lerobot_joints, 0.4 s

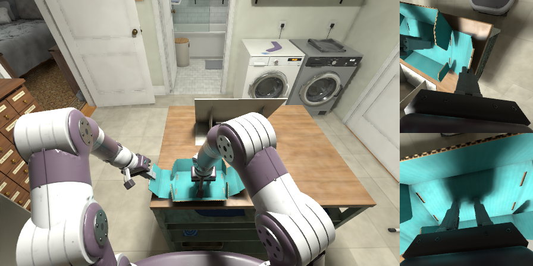R joints -27 28 22 104 -20 15 46, 434 -17 877, 22 1 -98, -2 100 1, 36. L joints 16 20 22 108 47 37 -53, 431 192 931, 15 -42 -90, -2 91 -42, 2. Torso joints 685. Base. Camera 22 0 1566, 72 -1 -69, -1 -100 0
{"right_j1.pos": -27.4, "right_j2.pos": 28.2, "right_j3.pos": 21.7, "right_j4.pos": 104.5, "right_j5.pos": -20.3, "right_j6.pos": 15.2, "right_j7.pos": 45.5, "right_grip.pos": 38, "left_j1.pos": 15.9, "left_j2.pos": 20.4, "left_j3.pos": 22.4, "left_j4.pos": 108.0, "left_j5.pos": 47.0, "left_j6.pos": 37.1, "left_j7.pos": -53.1, "left_grip.pos": 2, "t1.pos": 685.4, "forward.pos": 0.0, "left.pos": 0.0, "turn_left.pos": 0.0}

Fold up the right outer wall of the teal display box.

{"right_j1.pos": -27.1, "right_j2.pos": 29.1, "right_j3.pos": 22.4, "right_j4.pos": 104.1, "right_j5.pos": -20.9, "right_j6.pos": 13.9, "right_j7.pos": 45.9, "right_grip.pos": 38, "left_j1.pos": 7.1, "left_j2.pos": 14.9, "left_j3.pos": 17.8, "left_j4.pos": 112.2, "left_j5.pos": 37.6, "left_j6.pos": 34.0, "left_j7.pos": -36.0, "left_grip.pos": 0, "t1.pos": 684.6, "forward.pos": 0.0, "left.pos": 0.1, "turn_left.pos": 0.0}
